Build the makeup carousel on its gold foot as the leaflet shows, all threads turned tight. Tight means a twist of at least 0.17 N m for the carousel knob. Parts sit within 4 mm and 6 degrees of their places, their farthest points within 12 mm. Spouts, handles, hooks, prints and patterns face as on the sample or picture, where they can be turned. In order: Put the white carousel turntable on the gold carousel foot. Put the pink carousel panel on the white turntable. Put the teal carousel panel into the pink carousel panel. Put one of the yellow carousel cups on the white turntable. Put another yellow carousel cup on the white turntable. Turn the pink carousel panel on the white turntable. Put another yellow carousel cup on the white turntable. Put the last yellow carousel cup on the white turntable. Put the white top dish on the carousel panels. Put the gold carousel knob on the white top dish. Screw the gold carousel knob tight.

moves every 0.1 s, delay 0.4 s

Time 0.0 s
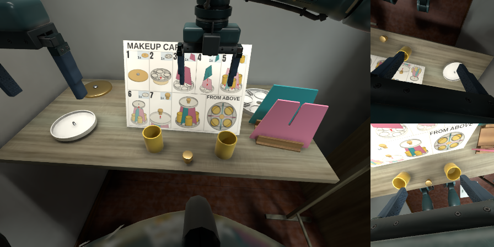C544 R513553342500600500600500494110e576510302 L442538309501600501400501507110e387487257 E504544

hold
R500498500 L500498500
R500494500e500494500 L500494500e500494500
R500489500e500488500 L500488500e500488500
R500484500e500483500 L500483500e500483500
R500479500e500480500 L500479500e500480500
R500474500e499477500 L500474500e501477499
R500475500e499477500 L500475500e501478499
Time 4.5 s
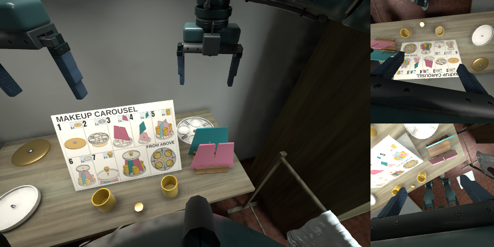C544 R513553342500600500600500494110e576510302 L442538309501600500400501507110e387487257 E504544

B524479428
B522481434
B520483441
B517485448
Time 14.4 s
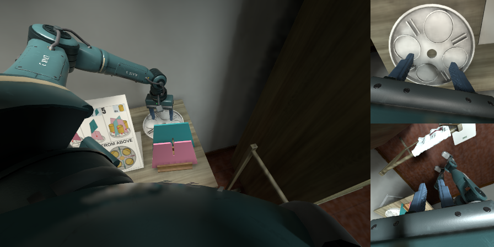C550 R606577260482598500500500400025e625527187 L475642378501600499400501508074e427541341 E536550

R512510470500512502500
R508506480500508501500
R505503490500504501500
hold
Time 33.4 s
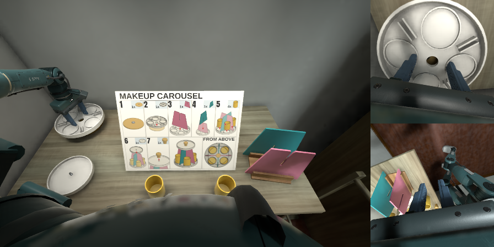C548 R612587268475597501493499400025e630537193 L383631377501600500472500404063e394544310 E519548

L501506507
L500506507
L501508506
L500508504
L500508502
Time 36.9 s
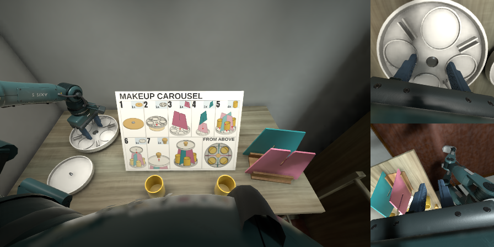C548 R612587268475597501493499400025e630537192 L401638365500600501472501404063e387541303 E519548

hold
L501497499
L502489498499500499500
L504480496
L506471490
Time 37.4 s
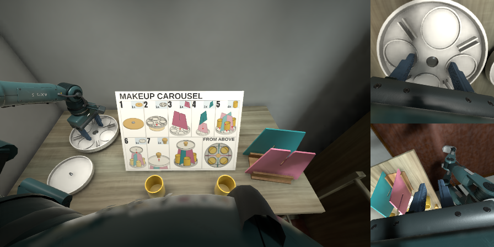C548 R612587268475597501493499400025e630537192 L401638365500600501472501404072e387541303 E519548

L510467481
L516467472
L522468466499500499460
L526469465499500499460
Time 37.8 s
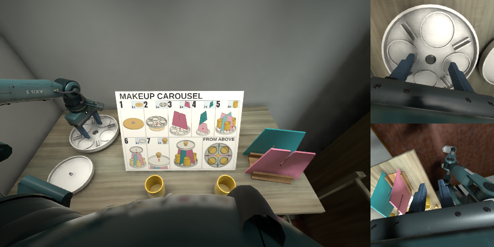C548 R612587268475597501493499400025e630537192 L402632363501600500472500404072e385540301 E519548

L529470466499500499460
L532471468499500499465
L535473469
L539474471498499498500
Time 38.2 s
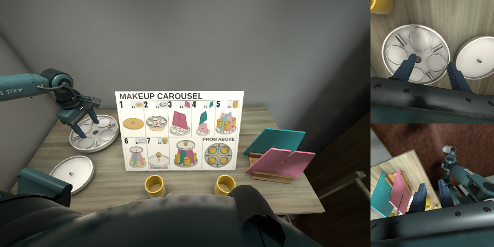C548 R612587268475597501493499400025e630537193 L410617351501600500472500404061e378538288 E519548

L542477474498499497500
L546479477498499497500
L548482480498499497500
L550484484499499497500
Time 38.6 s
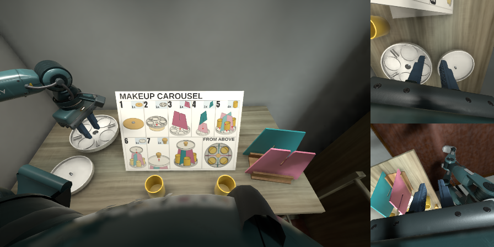C548 R612587268475597501493499400025e630537193 L423605337501600500472500404032e375538280 E519548

Re500501500 L551487487499499496500e518488535
L552490490499499496500
L553492494499499496500
L554495496498498496500
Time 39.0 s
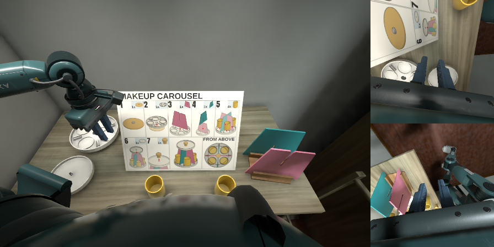C548 R612587268475597501493499400025e630537193 L444596327505600498474500403022e377537285 E519548

L555497499499498495500
L555498500499499495500e540488536
L554499501499499496500
L554499502499498496500
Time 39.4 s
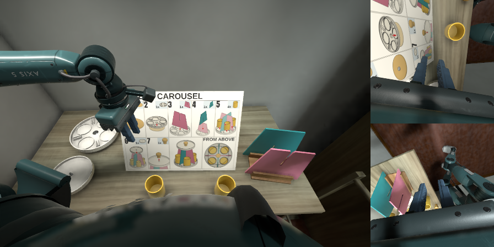C548 R612587268475597501493499400025e630538193 L467592323511599497475500403022e386532302 E519548

L555500502499498495500
L555500501500499495500e544497521
L554500500500499495500e545497517
L555501499500498495500
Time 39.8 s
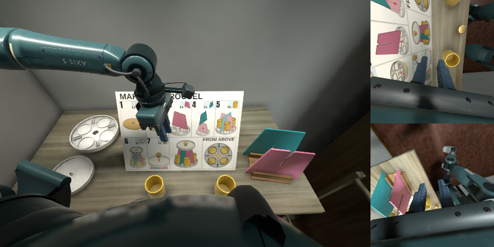C548 R612587268475597501493499400025e630538193 L491591323517598495477499403022e404527318 E519548

L556502498499498494500
L555502497499498494500
L555503497500498495500
L555503496500499495500e547504502
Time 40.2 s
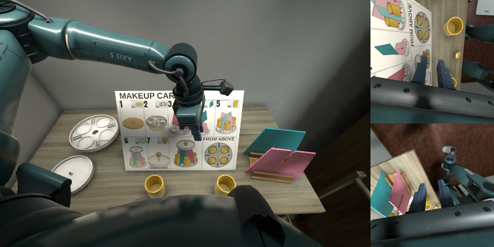C548 R612587268475597501493499400025e630538193 L515590322524597494479499402022e425525328 E519548

L555504495500499494500
L554505495500498494500
L553505495499498494500
L551505494500498494500
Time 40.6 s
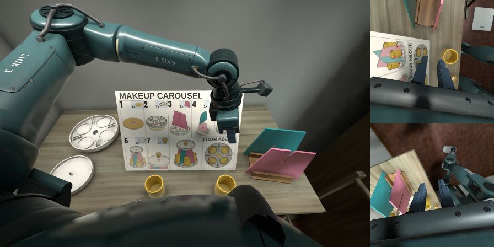C548 R612587268475597501493499400025e630538193 L539592320531595493482499402022e445528332 E519548

L545504494500498495500
L535503495500499496500
L522502498500499497500
L509502500
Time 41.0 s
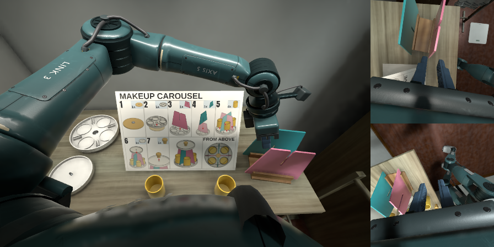C548 R612587268475597501493499400025e630538193 L563594317539592492484498401022e465532330 E519548

L502501501
hold
hold
L499506499
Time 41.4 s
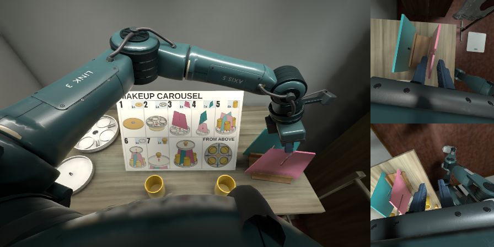C548 R612587268475597501493499400025e630538193 L576595315543590492486498401022e477535327 E519548

L498512498
L499518498
L500520499
L500517499
L500512500
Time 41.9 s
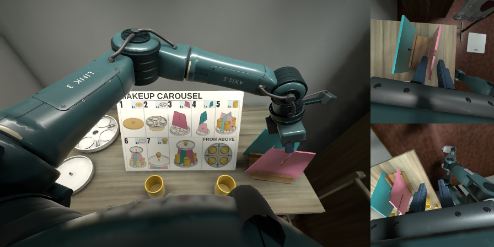C548 R612587268475597501493499400025e630538193 L576596315543590493486499401022e478536327 E519548

L500506500
hold
hold
L500500500500500500478
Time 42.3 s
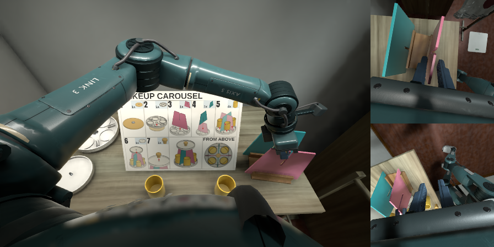C548 R612587268475597501493499400025e630538192 L576604314543590493486498401022e478540326 E519548

hold
hold
hold
hold
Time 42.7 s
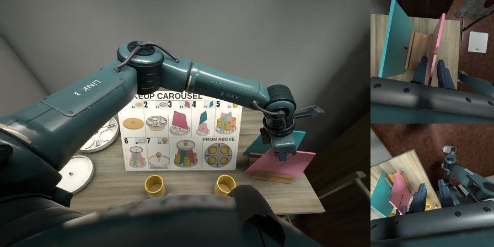C548 R612587268475597501493499400025e630538193 L576605314543590493486498401022e478541326 E519548

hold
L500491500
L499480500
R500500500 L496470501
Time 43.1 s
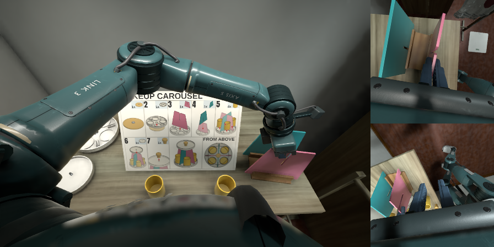C548 R612587268475597501493499400025e630538193 L576605314543590493486498401004e478541326 E519548

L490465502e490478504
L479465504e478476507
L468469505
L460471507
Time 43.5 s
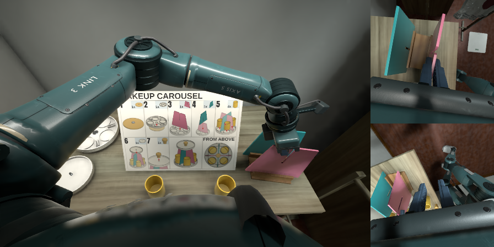C548 R612587268475597501493499400025e630538193 L575600314543590493486499401005e478539326 E519548

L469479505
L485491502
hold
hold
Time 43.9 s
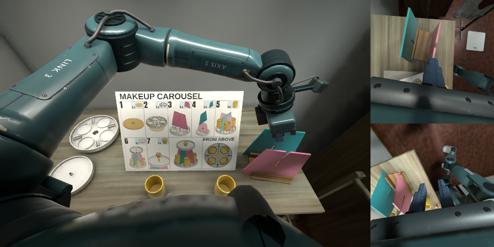C548 R612587268475597501493499400025e630538193 L565585316544590493486499401000e468529329 E519548

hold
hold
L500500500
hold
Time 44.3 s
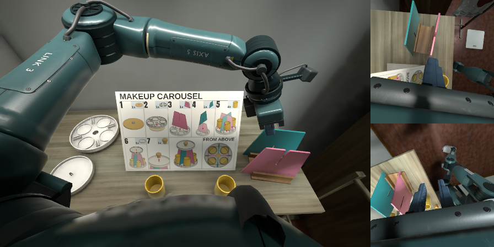C548 R612587268475597501493499400025e630538193 L558581317543590493486499401000e460527331 E519548

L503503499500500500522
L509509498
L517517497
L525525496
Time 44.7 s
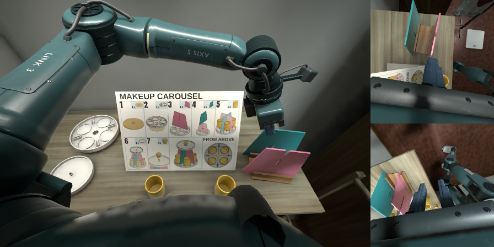C548 R612587268475597501493499400025e630538193 L559582317543590493486499401000e460527331 E519548

L527527496
L523521496
L516512498
L507505500
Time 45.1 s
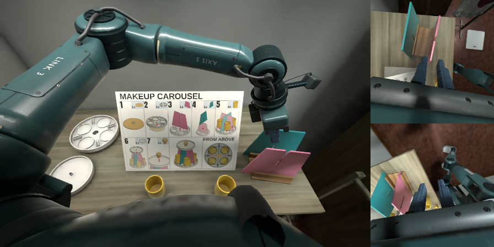C548 R612587268475597501493499400025e630538193 L564587316543590493486499401022e464529330 E519548

hold
hold
hold
L499506499
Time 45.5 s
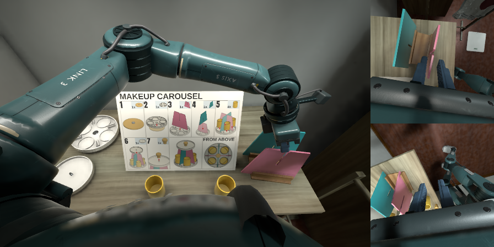C548 R612587268475597501493499400025e630538193 L573595315543590492486498401022e474534328 E519548

L499514499500500501500
L499520499
L500521500
L500518500
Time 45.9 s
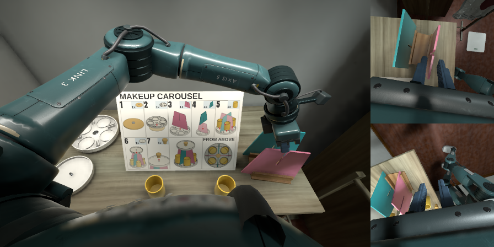C548 R612587268475597501493499400025e630538193 L573595315543590493486499401022e474535328 E519548

L500512500
L500506499
hold
hold
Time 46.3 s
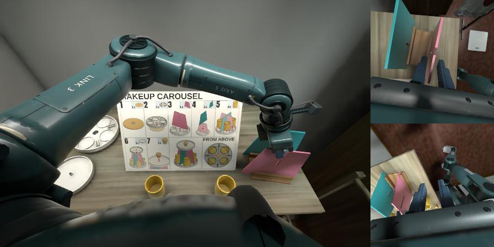C548 R612587268475597501493499400025e630538193 L572603315542590493486498401022e475538328 E519548

L500500500500500500478
hold
hold
hold
hold
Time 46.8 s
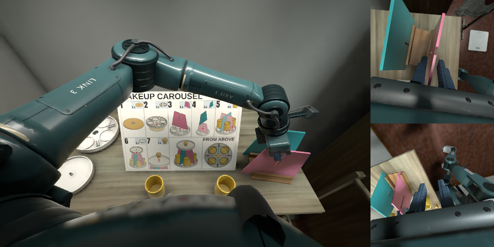C548 R612587268475597501493499400025e630538193 L572606314543590493486498401022e475540327 E519548

hold
hold
hold
L500491500
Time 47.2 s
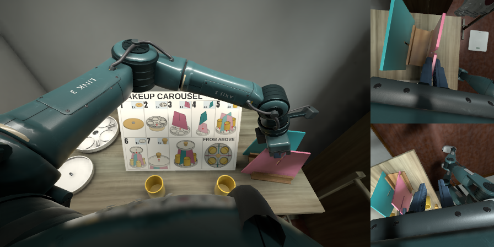C548 R612587268475597501493499400025e630538193 L572606314543590493486498401005e475540327 E519548

L499480500
L496469501
L491463502500499500500
L480462505
L470465507499498500500
L463466509
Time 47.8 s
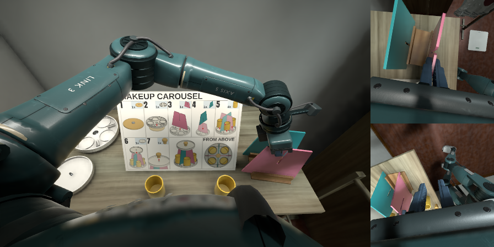C548 R612587268475597501493499400025e630538192 L572602314542590493486498401004e475538328 E519548

L460466509500498500500e458478504
L460466509500498500500
L459467509500498500500
L458467511500497500500
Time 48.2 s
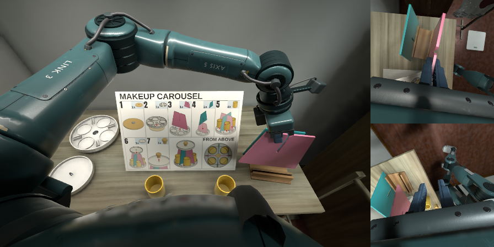C548 R612587268475597501493499400025e630538193 L564586316543590493488498401004e466529330 E519548

L457468512500497500500
L457469512500497500500
L457470513499496500500
L457472515499496501500
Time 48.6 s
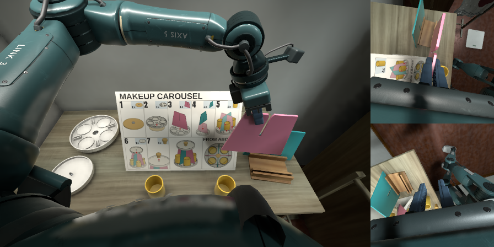C548 R612587268474597501493499400025e630538193 L546571320543590495491499400004e447521331 E519548

L455473516500495501500
L455475516500495500500e462495483
L455476518500494500500
L454478520500493500500
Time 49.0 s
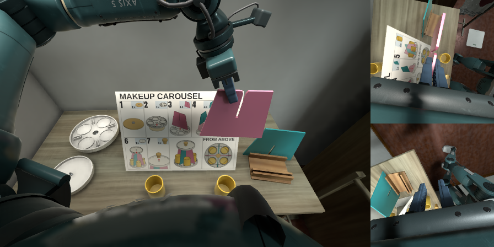C548 R612587268475597501493499400025e630538193 L528558326543590497496499400004e429518328 E519548

L455480520500493500500
L454481521500493500500
L454482521500493500500
L456485521500492500500
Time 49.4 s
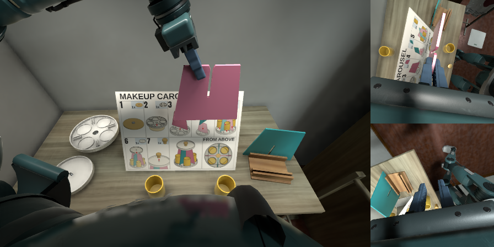C548 R612587268475597501493499400025e630538193 L508547333543590501504499400004e412516321 E519548

L461487519500493501500
L471491514500495501500
L480494511500496500500
L481495510500496500500e492499492
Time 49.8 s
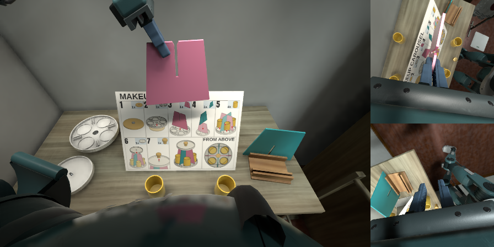C548 R612587268475597501493499400025e630538193 L488538342543590505514499401004e400519313 E519548

L476495512500495500500
L466495516501494500500
L456497520501492500500
L451500520500491500500
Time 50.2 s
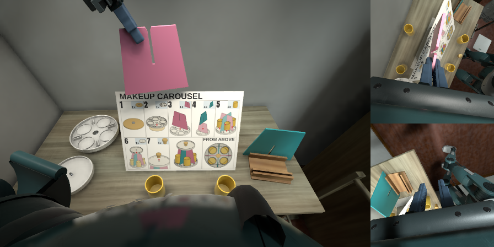C548 R612587268475597501493499400025e630538193 L474534349542590509523499403004e395520309 E519548

L450505518500492500500
L450511517500493501500
L451517514500494501500
L453524511500494500500
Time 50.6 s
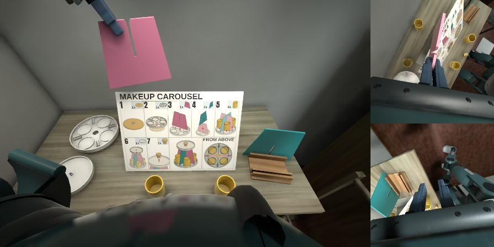C548 R612587268475597501493499400025e630538193 L460532356541590513532500405004e390522304 E519548

L456528507500495500500
L459533504500496500500
L462538502
L466541499500498500500
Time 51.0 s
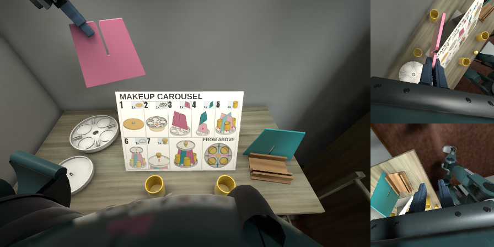C548 R612587268475597501493499400025e630538192 L438537363539591517542499409004e384527298 E519548

L469543497
L472544495
L473545494
L473545494e494508483
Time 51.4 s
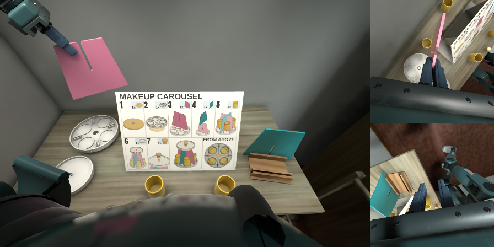C548 R612587268475597501493499400025e630538193 L420551366538590519547499412004e378533289 E519548

Re500502500 L473546494e496508486
L476545495
L481542496
L489534497
